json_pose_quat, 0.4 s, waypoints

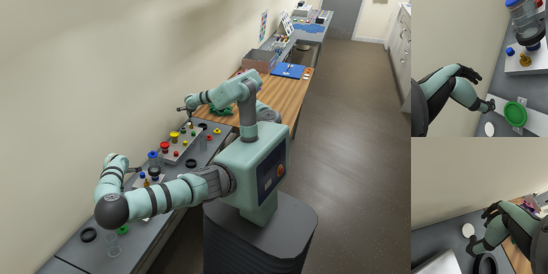R 696 -408 839, 0 0 -100, 65 -76 0, 30, tips 13 10 91, 13 68 91, 5 37 62. L 482 296 931, 0 0 -100, -92 39 -1, 57, tips 13 -5 104, 18 -74 106, 3 -75 106. Base. Camera -326 794 1764, 49 -67 -56, -80 -60 2
{"right": {"position": [0.696, -0.408, 0.839], "rotation": [0.002, 0.937, 0.349, 0.000], "gripper": 0.030, "thumb": [0.013, 0.010, 0.091], "index": [0.013, 0.068, 0.091], "middle": [0.005, 0.037, 0.062]}, "left": {"position": [0.482, 0.296, 0.931], "rotation": [0.001, -0.552, 0.834, -0.002], "gripper": 0.057, "thumb": [0.013, -0.005, 0.104], "index": [0.018, -0.074, 0.106], "middle": [0.003, -0.075, 0.106]}, "base": [0.000, 0.000, 0.000]}

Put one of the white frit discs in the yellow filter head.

{"right": {"rotation": [0.001, 0.937, 0.349, 0.001], "index": [0.013, 0.068, 0.092], "middle": [0.005, 0.037, 0.063]}, "left": {"position": [0.477, 0.314, 0.913], "rotation": [0.000, -0.561, 0.828, -0.002], "thumb": [0.013, -0.004, 0.104], "index": [0.018, -0.074, 0.105], "middle": [0.003, -0.075, 0.105]}}
